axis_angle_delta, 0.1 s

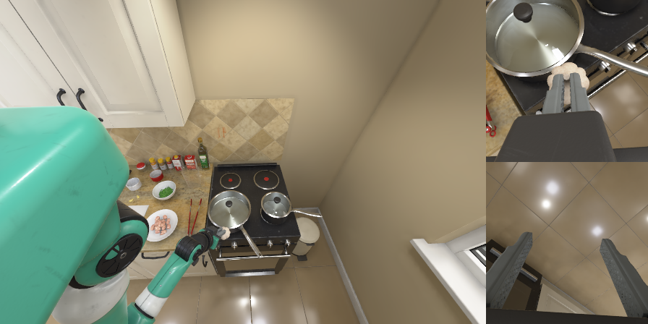R 371 -268 981, 0 0 -100, -80 -60 0, 80. L 134 409 1132, 35 54 -77, 84 -54 0, 7. Base. Head 86 43. Camera 206 83 1860, 5 73 -68, 100 -7 0

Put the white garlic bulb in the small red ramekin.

right position: 0.1 0.0 0.0; rotation: 0.51 -0.86 -0.03 0.1
left position: 0.1 0.0 0.0; gripper: 0.4
base: -4.8 -0.6 1.9
